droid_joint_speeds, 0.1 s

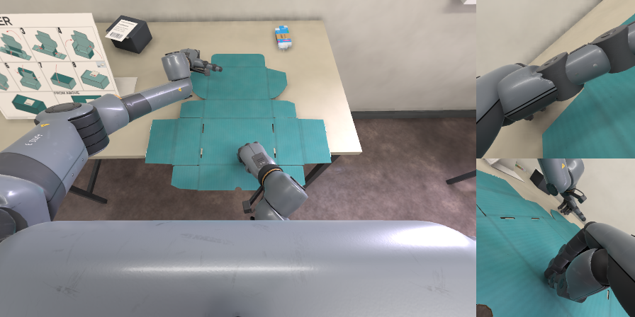R joints -29 20 -47 124 -31 -34 30, 372 -19 816, 34 17 -93, 84 40 37, 0, tips 16 46 121, 24 51 124, 6 50 124, -13 52 121. L joints 52 30 -74 51 11 -28 78, 777 171 795, 27 1 -96, -96 0 -27, 54, tips 124 -1 32, 26 -71 99, 6 -73 105, -15 -68 100. Torso joints 672. Base. Head 0 65. Camera 110 0 1404, 42 0 -91, 0 -100 0

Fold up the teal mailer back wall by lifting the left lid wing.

[0.00, 0.00, 0.00, 0.00, 0.00, 0.00, 0.00, 1.00, 0.019, 0.133, -0.091, -0.010, -0.079, -0.050, 0.000, -0.040, -0.031, 0.000, 0.000, 0.000, 0.00, 0.01, 0.00, 0.02, -0.01, -0.01, 0.00, 0.43, 0.000, 0.000, 0.000, 0.000, 0.000, 0.000, 0.000, 0.000, 0.000, 0.000, 0.000, 0.000, 0.000, 0.000, 0.000, 0.00, 0.00, 0.00]
